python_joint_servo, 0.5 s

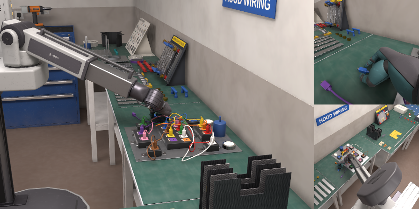R joints 25 69 183 54 -78 -54, 647 -81 13, -28 58 -77, 89 45 1, 8, tips 17 28 122, 15 67 123, 6 36 87, -9 31 78, -18 33 70. Torso joints 698. Base. Camera 383 -1828 678, 14 93 -33, 99 -15 0
arm.servo_j([0.429, 1.196, 0.183, 0.944, -1.367, -0.946])
arm.gripper.move(0.008)
arm.move_thumb(0.017, 0.028, 0.122)
arm.move_index(0.015, 0.067, 0.123)
arm.move_middle(0.006, 0.036, 0.087)
arm.move_ring(-0.009, 0.031, 0.078)
arm.move_little(-0.018, 0.033, 0.070)
torso.move(0.698)
base.move(0.000, 0.000, 0.000)

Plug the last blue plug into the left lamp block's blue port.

arm.servo_j([0.429, 1.197, 0.182, 0.943, -1.368, -0.946])
arm.gripper.move(0.001)
arm.move_thumb(0.015, 0.033, 0.122)
arm.move_index(0.016, 0.062, 0.122)
arm.move_ring(-0.009, 0.032, 0.079)
arm.move_little(-0.018, 0.033, 0.071)
